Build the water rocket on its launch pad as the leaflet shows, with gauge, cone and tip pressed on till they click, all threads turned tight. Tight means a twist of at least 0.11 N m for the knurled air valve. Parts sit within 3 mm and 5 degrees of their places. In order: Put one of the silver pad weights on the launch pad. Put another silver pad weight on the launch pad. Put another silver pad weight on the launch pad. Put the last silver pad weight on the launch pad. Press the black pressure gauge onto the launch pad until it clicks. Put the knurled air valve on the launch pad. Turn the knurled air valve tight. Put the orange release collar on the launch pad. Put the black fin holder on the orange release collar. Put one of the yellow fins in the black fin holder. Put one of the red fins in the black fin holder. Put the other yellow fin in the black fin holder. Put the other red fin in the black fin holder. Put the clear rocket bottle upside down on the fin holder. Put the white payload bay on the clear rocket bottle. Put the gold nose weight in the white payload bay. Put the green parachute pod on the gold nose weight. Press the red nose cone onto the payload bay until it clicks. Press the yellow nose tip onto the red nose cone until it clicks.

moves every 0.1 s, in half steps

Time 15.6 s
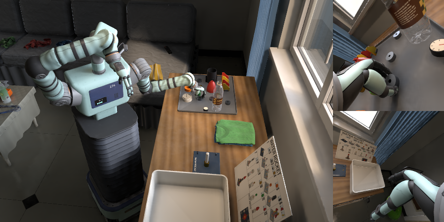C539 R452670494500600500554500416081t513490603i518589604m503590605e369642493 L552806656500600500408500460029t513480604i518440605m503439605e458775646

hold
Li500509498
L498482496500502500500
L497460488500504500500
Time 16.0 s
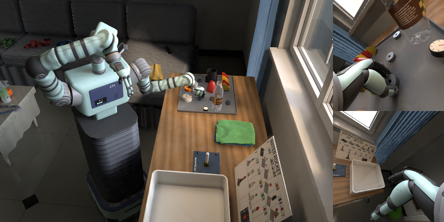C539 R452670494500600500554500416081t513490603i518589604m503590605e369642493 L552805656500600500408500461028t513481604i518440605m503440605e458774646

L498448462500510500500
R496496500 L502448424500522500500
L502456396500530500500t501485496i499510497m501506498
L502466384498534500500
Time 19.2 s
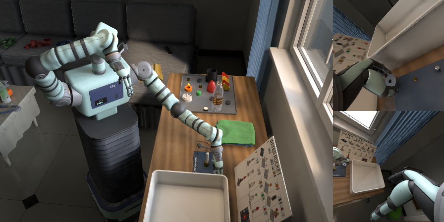C539 R452669494500600500554500416081t513490603i518589604m503590605e368642493 L557798484500600500473500596028t513481604i518440605m504440605e509759566

hold
L498496500
L498500500
L498502500498500500500
L498502500
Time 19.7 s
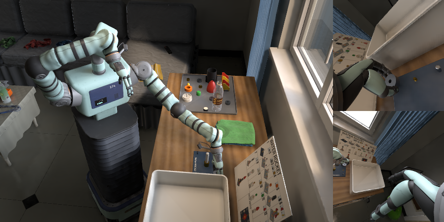C539 R452669494500600500554500416081t513490603i518589604m503590605e369642493 L557799484500600499473501596028t513481604i518440605m504440605e509760566

L498500500
L500500500
L500500500
L500500500
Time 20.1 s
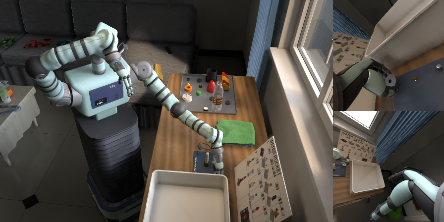C539 R452669494500600500554500416081t513490603i518589604m503590605e369642493 L557800483500600499473501596028t513481604i518440605m504440605e509759565

L498500500
L498502500
L498506500
L498506500
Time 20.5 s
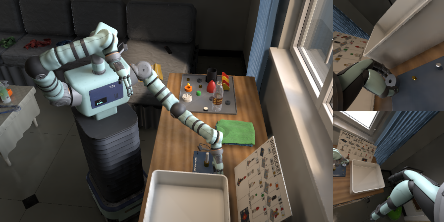C539 R452669494500600500554500416081t513490603i518589604m503590605e369642493 L557802483500600499473501596028t513481604i518441605m504440605e509759565

L498506500
L498506500
L498506502
L498506502
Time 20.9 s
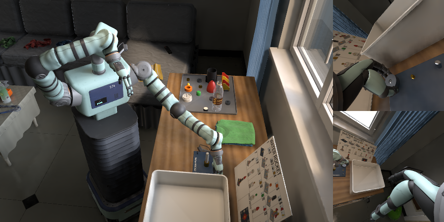C539 R452669494500600500554500416081t513490603i518589604m503590605e369642493 L557804483500600499473501596028t513481604i518441605m504441605e509759565

L498502500
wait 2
L498500500
hold
Lt500491498i500504499m500502499
L498498500t500499500i500499500m500500501
Lt500501500m500499500
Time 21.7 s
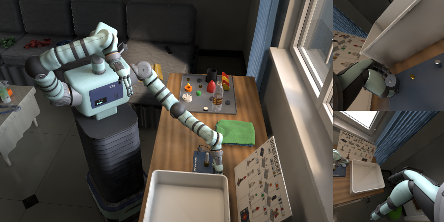C539 R452669494500600500554500416081t513490603i518589604m503590605e369642493 L557805483500600499473501596029t513482604i518441605m504440605e509759564

L496496502t500501500i500498500m500498500
L496494502t500501500i500498500m500497500
L498492500t500502500i500497500m500497500
L492482502t500508500i500492500m500492500
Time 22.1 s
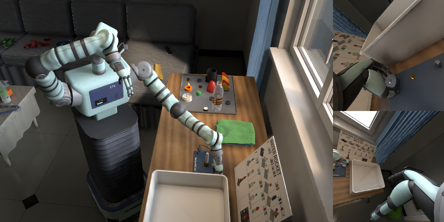C539 R452669494500600500554500416081t513490603i518589604m503590605e369642493 L557804483500600499473501596034t513485604i518438605m503438605e509759565

L480466505
L457456518t500505500
L426454538
L411456561
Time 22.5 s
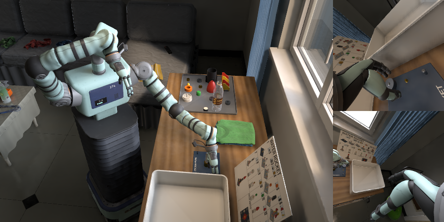C539 R452669494500600500554500416081t513490603i518589604m503590605e369642493 L548796487500600499473501596048t513491604i518431605m503431605e506766572

L418460583502498502500
L433468600502498502500e470544578
L446474609e472536584
L458476614502498502500e477524591
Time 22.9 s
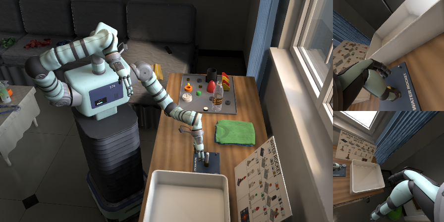C539 R452669494500600500554500416081t513490603i518589604m503590605e369642493 L534790505501600498471502596048t513491604i518431605m503430605e499777591

L468480618e479514597
L474484620502498502500e479506599
L479486621502498502500e476500603
L485488623502498502500e472492604
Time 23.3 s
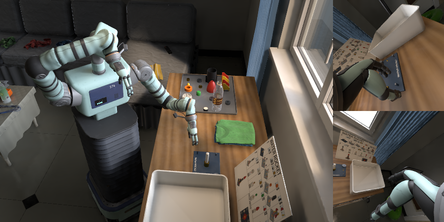C539 R452669494500600500554500416081t513490603i518589604m503590605e369642493 L528786534501600498469502595048t513491604i518431605m503430605e493779614

L491490625502498502500e466486604
L495492624502498502500e457480600
L499494622502498502500e449476593
L503496624502496502500e445474585
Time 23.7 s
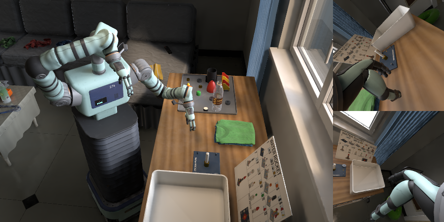C539 R452669494500600500554500416081t513490603i518589604m503590605e369642493 L527784562500600499468501595048t513491604i518431605m503430605e483775636

L507496624e442472575
L511498624502498500500e443470565
L517500623502498500500e447470555
L519502623502496500500e454472545
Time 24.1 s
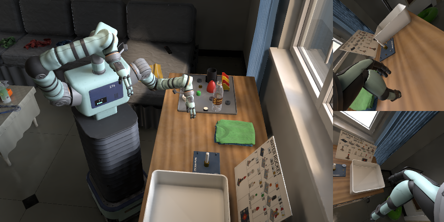C539 R452669494500600500554500416081t513490603i518589604m503590605e369642493 L530784589500600499466501594048t513491604i518431605m503430605e470769651

L523502623502496500500e464472538
L529504623e476474531
L533508620502496500500e487476525
L536510618e501478520
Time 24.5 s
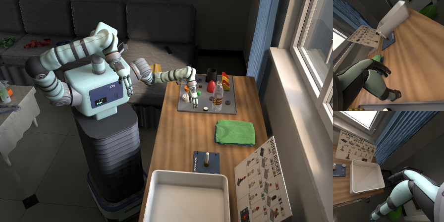C539 R452669494500600500554500416081t513490603i518589604m503590605e369642493 L535785612500600499464501593048t513491604i518431605m503430605e464764658

L542510616e517480515
L552514613502496500500e533482510
L560518607e548482505
L569522598e566482496
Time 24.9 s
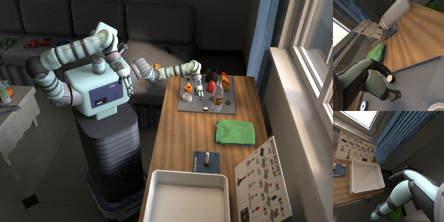C539 R452669494500600500554500416081t513490603i518589604m503590605e369642493 L548790639499600499462500592048t513491604i518431605m503430605e471759660

L579526588502498498500e583480487
L584528568502496498500e593480477
L584528543e598476467
L569524522e584476465
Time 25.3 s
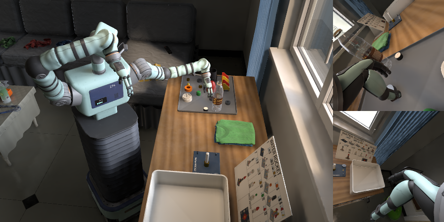C539 R452669494500600500554500416081t513490603i518589604m503590605e369642493 L566797654499600498461501592048t513491604i518431605m503430605e492754655

L542520508
L520514503
L506504502
hold
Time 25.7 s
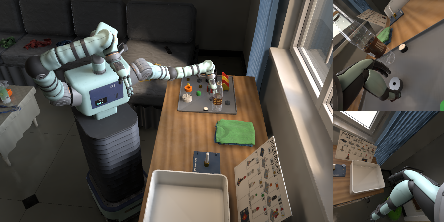C539 R452669494500600500554500416081t513490603i518589604m503590605e368642493 L572800655499600499461500592048t513491604i518431605m503430605e499752651

hold
hold
hold
L498506500
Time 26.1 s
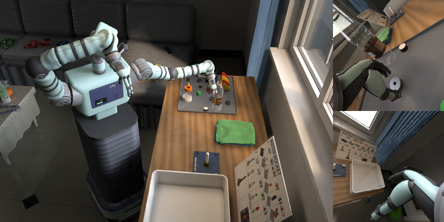C539 R452669494500600500554500416081t513490603i518589604m503590605e368642493 L573800655500600500460500592048t513491604i518431605m503430605e499752651

L498514500
L498518500
L498518500
L498514500
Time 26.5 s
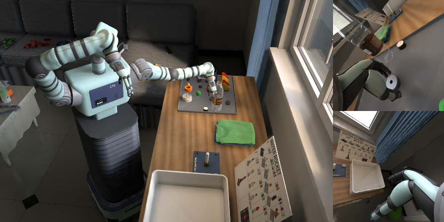C539 R452669494500600500554500416081t513490603i518589604m503590605e368642493 L573805655500600500460500592048t513491604i518431605m503430605e500753650

L498506500
hold
hold
Lt500496500i500503500m500503500
Lt500490500i500508500m500508500
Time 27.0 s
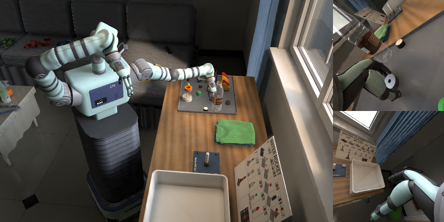C539 R452669494500600500554500416081t513490603i518589604m503590605e368642493 L573806655500600500460500592045t513489605i518432605m503432605e501753649

Lt500488500i500512500m500512500
Lt500498500i500501500m500500501
Lt500494499i500503499m500500499
Lt501490498i500505499m500501499
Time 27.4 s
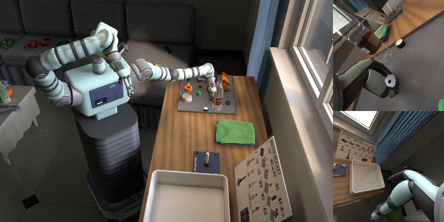C539 R452669494500600500554500416081t513490603i518589604m503590605e368642493 L573806655500600500460500592031t513482604i518439605m503437605e501753649

Lt501485496i499510498m500506498
Lt501490498i499508499m500504500
Lt500490498m500504500
Li500508499
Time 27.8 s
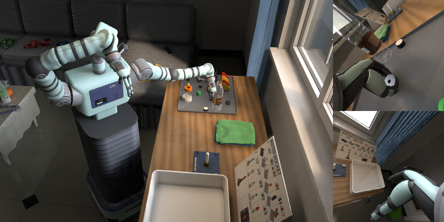C539 R452669494500600500554500416081t513490603i518589604m503590605e368642493 L573806655500600500460500592028t513480604i517440605m503439605e501753649

Li500508498
L496494500t501489497i500508498
L486474499t501487497i500509498m500505499
L474452495500498500500
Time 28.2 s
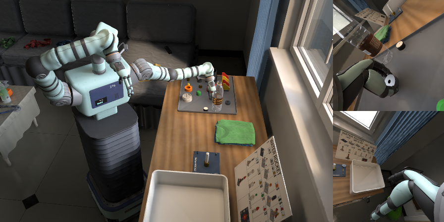C539 R452669494500600500554500416081t513490603i518589604m503590605e369642493 L571803655500600500460500592027t513480604i518441605m503439605e499753651

R494498500500500500500 L453440475500496500500t501486497i499510498m500506499
L431434446500494500500t501484496m501506498
L428442422498494500500i499510498
L435456405496492500500e432526508
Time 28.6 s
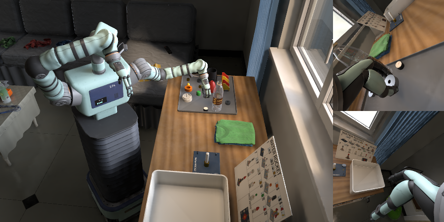C539 R452669494500600500554500416081t513490603i518589604m503590605e368642493 L558791642501600501456499590027t513480604i518441605m504439605e481758658

L442466397496492502500e448526497
L448472393498492502500e462520494
L452476390498492500500e471518490
L456478386496492500500e483520485
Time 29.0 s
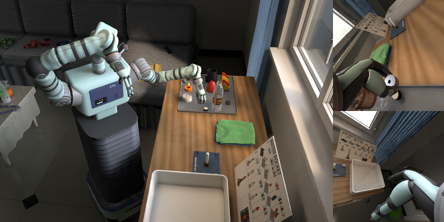C539 R452670494500600500554500416081t513490603i518589604m503590605e369642493 L547785618501600501450499586027t512480604i518441605m504439605e471763657

L458482386496490502500e497520482
L460484386498490502500e507522478
L462486384498492500500e518522471
L464488384498492500500e526524465
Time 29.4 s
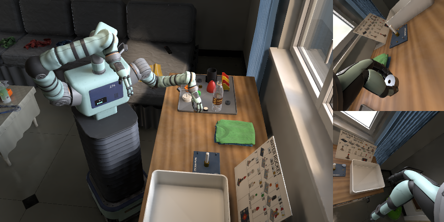C539 R452670494500600500554500416081t513490603i518589604m503590605e369642493 L538783593500600501443499582027t512480604i518441605m504439605e472768652

L466490384498490500500e538526456
R496496502 L468490382498490500500e545526447
L470492383498490500500e551528435
L472494383498492500500e550528423
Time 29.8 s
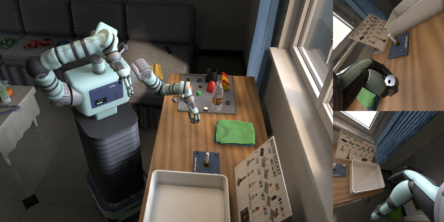C539 R452670494500600500554500416081t513490603i518589604m503590605e369642493 L532782567500600500437499578027t512480604i518441605m504439605e481774640

L474496383498492500500e547528411
L476496381498490498500e543526400
L478500383500490498500t502485496i499510497m500506498e532524392
L478502383500492500500
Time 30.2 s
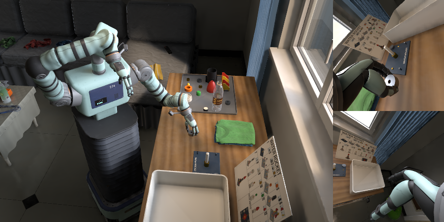C539 R452670494500600500554500416081t513490603i518589604m503590605e369642493 L527783543500600501432500573027t512480604i518441605m504439605e491779618

L480504383498492500500
L484506383498490500500
L490510382498490500500
L494514382498492500500
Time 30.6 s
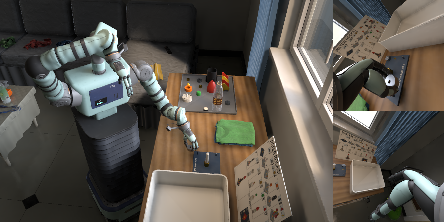C539 R452669494500600500554500416081t513490603i518589604m503590605e369642493 L524786514500600500426499567027t513480604i518441605m503440605e493780594

L500520384498492500500
L508526389498492500500
L521532407498494498500
L530534430498496498500
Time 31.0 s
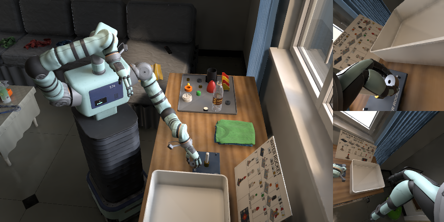C539 R452670493500600500554500416081t513490603i518589604m503590605e369642493 L527793491500600501422499563027t513480604i518441605m503440605e495775575

L528532460498496500500
L519526485
L510514497
hold
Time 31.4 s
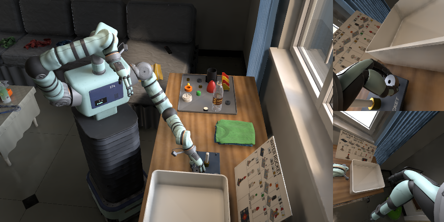C539 R452669494500600500554500416081t513490603i518589604m503590605e369642493 L531798487500600500422500562027t513480604i518441605m503440605e497773572

hold
hold
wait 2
L498498502
hold
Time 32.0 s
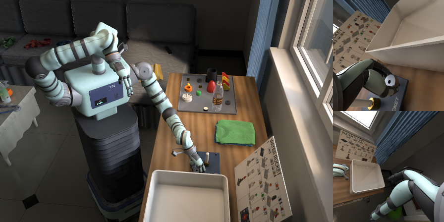C539 R452669494500600500554500416081t513490603i518589604m503590605e369642493 L531798487500600500422500562027t513480604i518441605m503440605e497773572

hold
hold
L496498500500500498500
L494502498
L496502498502500498500
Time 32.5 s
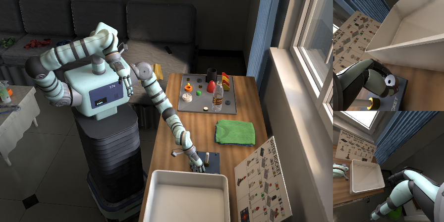C539 R452669494500600500554500416081t513490603i518589604m503590605e369642493 L530799486500600500422500562027t513480604i518441605m503440605e497773572

L498502498e508494498
L500502500
L502502502
L500502502
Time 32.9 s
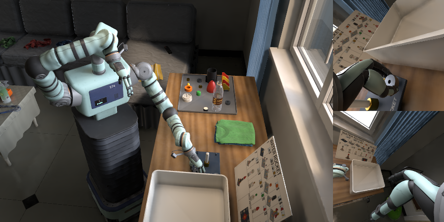C539 R452669494500600500554500416081t513490603i518589604m503590605e369642493 L531800486501600501422500562027t513480604i518441605m503440605e498772572

L498504500
L496506500
L496506500
L498504502
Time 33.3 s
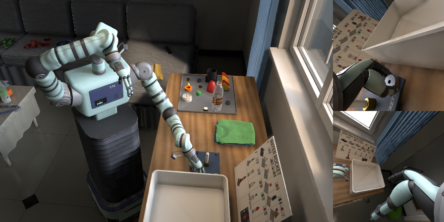C539 R452669494500600500554500416081t513490603i518589604m503590605e369642493 L531802486501600501422500562027t513480604i518441605m503440605e498773572

L498504502
L498506502t500485496
L498506502
L498502500
